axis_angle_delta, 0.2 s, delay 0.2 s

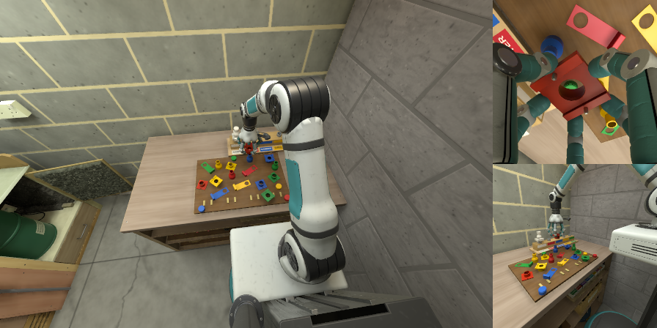R 618 91 179, -1 0 -100, -13 99 0, 59, tips 0 -39 147, 32 -10 146, 21 30 146, -21 30 146, -33 -10 146. Base. Head -7 54. Camera 15 179 876, 58 -7 -81, -12 -99 0

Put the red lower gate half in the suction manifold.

position: 9.7 -2.0 0.4; rotation: -0.04 -0.03 -1.00 3.8; gripper: 4.4; thumb: 0.0 1.1 -0.4; index: -1.3 0.4 -0.5; middle: -0.5 -1.2 -0.4; ring: 0.4 -1.1 -0.4; little: 1.4 0.3 -0.5
base: 0.0 0.0 0.0
